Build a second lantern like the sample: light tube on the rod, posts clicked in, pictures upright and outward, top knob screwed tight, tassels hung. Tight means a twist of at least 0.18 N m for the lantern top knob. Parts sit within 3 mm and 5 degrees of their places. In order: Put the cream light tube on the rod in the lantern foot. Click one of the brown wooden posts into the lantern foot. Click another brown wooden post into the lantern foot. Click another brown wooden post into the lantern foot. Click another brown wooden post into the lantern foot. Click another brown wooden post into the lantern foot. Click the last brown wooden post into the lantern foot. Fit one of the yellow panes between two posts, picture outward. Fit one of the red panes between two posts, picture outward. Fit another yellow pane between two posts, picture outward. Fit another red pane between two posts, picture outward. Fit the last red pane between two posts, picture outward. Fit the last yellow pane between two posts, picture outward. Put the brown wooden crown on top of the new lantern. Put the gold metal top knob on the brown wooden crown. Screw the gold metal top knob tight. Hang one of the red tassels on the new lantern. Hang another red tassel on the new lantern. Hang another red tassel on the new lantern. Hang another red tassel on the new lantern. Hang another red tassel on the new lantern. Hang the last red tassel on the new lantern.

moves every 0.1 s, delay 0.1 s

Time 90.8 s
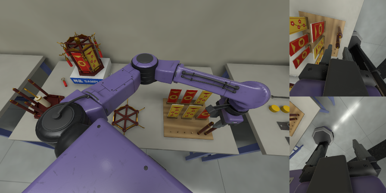C557 R627595224500600500580500440094e609580153 L579633298500600500495500400037e501582329 E537557

L499532501e500521497
L499529500e499519497
L500524500e500514497
L500514500
L500506500500500500463
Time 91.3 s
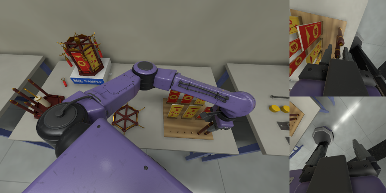C557 R627595224500600500580500440094e609580152 L579646298500600500495500400037e500589328 E537557

hold
hold
hold
L500498500
L499489500
L498480501
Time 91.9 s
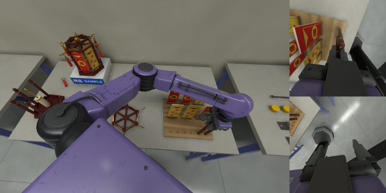C557 R627595224500600500580500440094e609580152 L579647298500600500495500400015e500590327 E537557

L492476503e493489508
L483477506
L469475510
L457471515e463483526
L446468519e453482528
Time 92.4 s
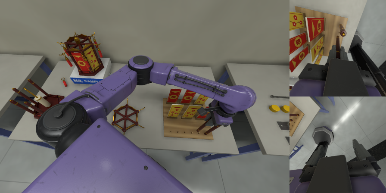C557 R627595224500600500580500440094e609580153 L573637300500600500494500400015e495584333 E537557

L440468522500501501500e445480527
L437469524e441479523
L436472524e436482518
L436474526e434486511
L436477529e430489506
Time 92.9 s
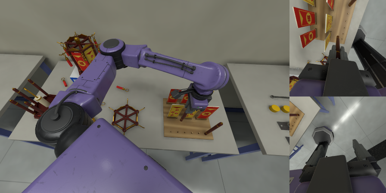C557 R627595224500600500580500440094e609580152 L546622310501600500494501400015e469575344 E537557

L436482533e429493499
L437486537e428495492
L439492541e428500486
L440496543e431503480
L439500542500501501500
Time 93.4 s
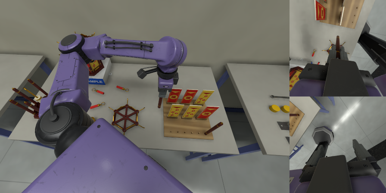C557 R627594224500600500580500440094e609580152 L517614326501600500494500400015e436572343 E537557

L437502539
L434503536
L433504532
L431506528
L430507524
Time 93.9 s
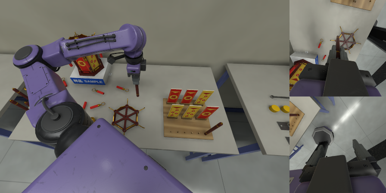C557 R627595224500600500580500440094e609580152 L485615345501600500493500400015e401573322 E537557

L429507521
L428508519
L427509516500501501500e474498448
L427510514
L427510512
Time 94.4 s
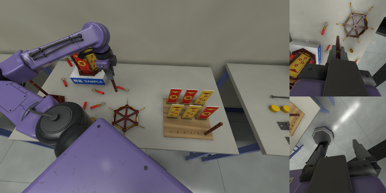C557 R627595224500600500580500440094e609580152 L455618353501600500492500400015e388572302 E537557

L427510510
L426510508
L426511507
L426512505
L426512504
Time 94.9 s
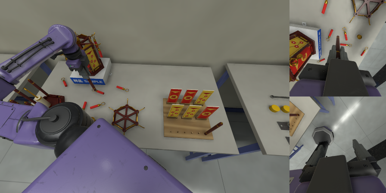C557 R627594224500600500580500440094e609580152 L421623358500600500492500400015e383575283 E537557

L426512502
L427512501
L427513500500501501500e501516492
L427513499
L430512498
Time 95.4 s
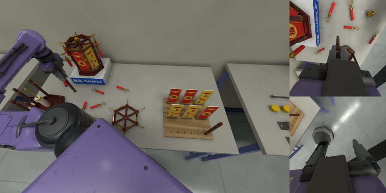C557 R627595224500600500580500440094e609580152 L387629359501600500491500400015e382580275 E537557

L435511498
L447510498
L460510499
L477515499
L489518500e502511503
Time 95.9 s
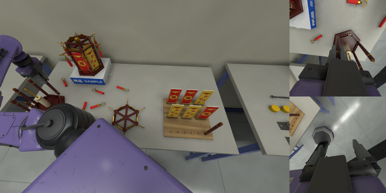C557 R627595224500600500580500440094e609580152 L358635358500600500491500400015e383585278 E537557

L497514500
hold
hold
L500500500
hold
L500501500
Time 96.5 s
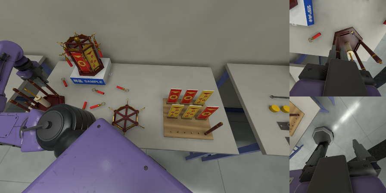C557 R627595224500600500580500440094e609580152 L357639358500600500491500400015e384588278 E537557

L500504500
L500509500
L499512500
L499514500
L500516500
